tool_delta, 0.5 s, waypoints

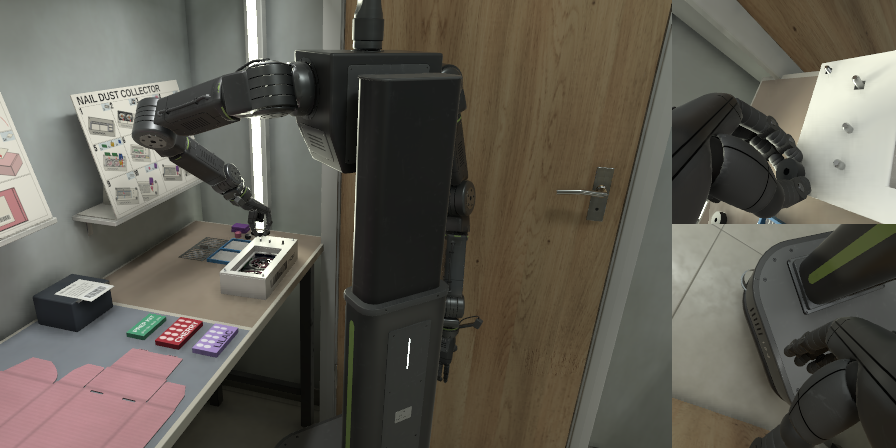R 344 890 1196, 29 82 49, -43 57 -70, 81, tips 13 -10 103, 18 89 104, 3 90 105, -11 90 102, -24 88 86. L -216 563 1375, -2 100 0, -83 -2 -56, 12, tips 15 -27 104, 21 -51 106, 5 -53 105, -8 -34 50, -18 -33 45. Base. Camera 1400, 1 36 93, 100 -2 0

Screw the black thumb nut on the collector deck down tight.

R499500500500500500500t500500500 L499500499503500625488t498491497i498507497m499507497r500499498l500499499 B500500500
